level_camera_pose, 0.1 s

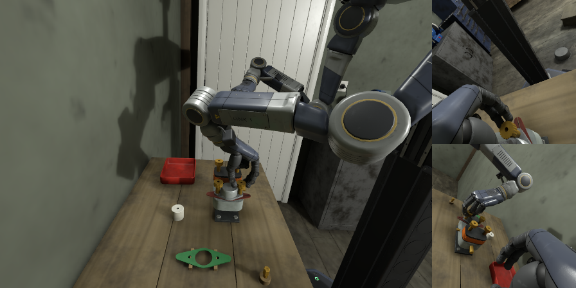R 110 208 781, -15 95 -27, -45 -31 -84, 29, tips 15 25 124, 24 69 125, 6 68 125, -10 41 66, -21 39 60. L 88 316 485, 0 100 0, -95 0 -32, 20, tips 15 -28 124, 24 -64 125, 6 -63 125, -10 -40 66, -21 -40 59. Base. Camera 430, 2 39 92, 100 -6 0
R527552445485595473455469416029t500500500i500500500m500500500r500500500l500500500 L522579371500600500405500468020t500500500i500500500m500500500r500500500l500500500 B500500500

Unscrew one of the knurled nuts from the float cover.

Rr500499500 L522579371500600500417500445018t500495499i499501500m500503500
